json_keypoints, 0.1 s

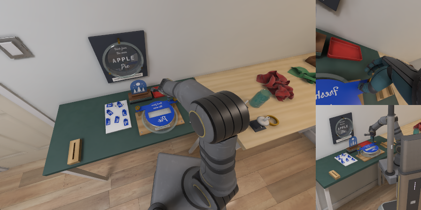R 495 155 898, 0 0 -100, 93 -36 0, 33, tips 13 16 104, 20 62 105, 5 62 105. Base. Camera 14 170 1460, 59 8 -80, 13 -99 0
{"arm": {"points": [495.0, 155.7, 1018.5, 470.4, 164.8, 898.4, 519.7, 145.6, 898.5], "thumb": [13.1, 16.2, 104.5], "index": [20.4, 61.8, 105.1], "middle": [5.4, 61.8, 105.3]}, "base": [0.0, 0.0, 0.000]}

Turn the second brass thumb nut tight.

{"arm": {"points": [463.8, 132.3, 1018.8, 439.4, 141.5, 898.8, 488.4, 122.4, 898.9], "thumb": [13.4, 16.5, 104.5], "index": [20.4, 61.9, 105.0], "middle": [5.5, 62.0, 105.4]}}
